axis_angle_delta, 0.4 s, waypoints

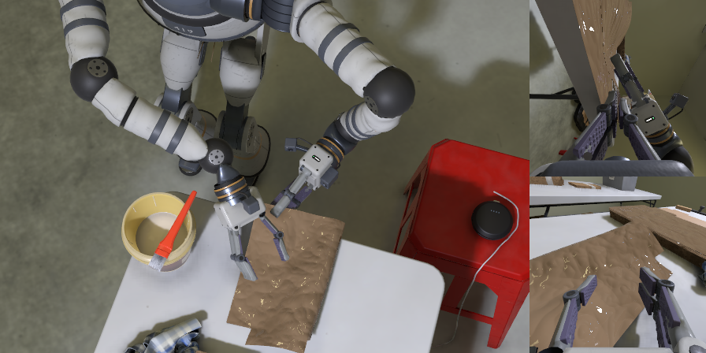R 501 308 762, 61 62 -49, 76 -64 14, 68. L 388 300 759, 92 -38 -5, 5 -2 100, 1. Camera 982 490 2372, -37 -14 -92, -30 95 -2

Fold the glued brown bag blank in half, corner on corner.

right position: 0.0 0.0 -0.3; rotation: -0.51 0.86 0.08 0.3
left rotation: -0.01 -0.81 -0.59 0.1; gripper: 1.3
